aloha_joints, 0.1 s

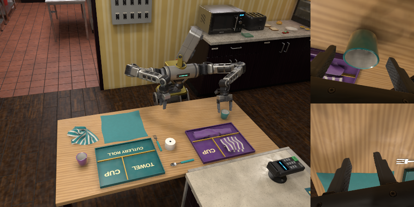R joints 140 54 -124 103 -62 93 -59, 409 -281 157, 0 0 -100, 99 17 0, 40. L joints 115 53 -109 117 82 -73 64, 473 209 69, 42 0 -91, 1 100 0, 90. Torso joints 290. Base. Camera 1708 -798 1178, -77 27 -58, 30 95 4
[2.007, 0.933, -1.899, 2.039, 1.424, -1.278, 1.116, 0.82, 2.442, 0.946, -2.160, 1.790, -1.082, 1.630, -1.029, 0.36, 0.290, 0.000, 0.000, 0.000]

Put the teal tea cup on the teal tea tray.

[1.975, 0.925, -1.910, 2.021, 1.392, -1.251, 1.118, 0.82, 2.442, 0.946, -2.160, 1.790, -1.082, 1.630, -1.029, 0.36, 0.290, 0.000, 0.000, 0.000]
